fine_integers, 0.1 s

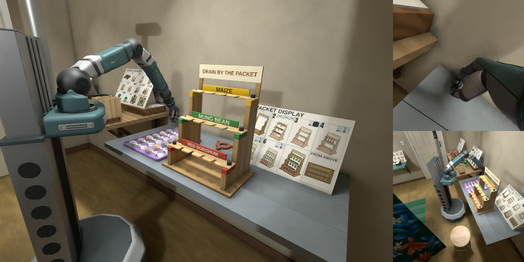R 598 410 55, -5 7 -100, 88 48 -1, 10, tips 15 31 124, 24 55 126, 6 58 125. Base. Camera 171 -895 446, 41 85 -33, 91 -42 4
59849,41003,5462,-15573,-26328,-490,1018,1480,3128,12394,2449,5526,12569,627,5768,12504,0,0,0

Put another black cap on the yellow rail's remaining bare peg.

58338,36414,8511,-16487,-25203,-25,0,1630,4430,11996,2236,4765,12303,563,5268,12300,-2,0,1
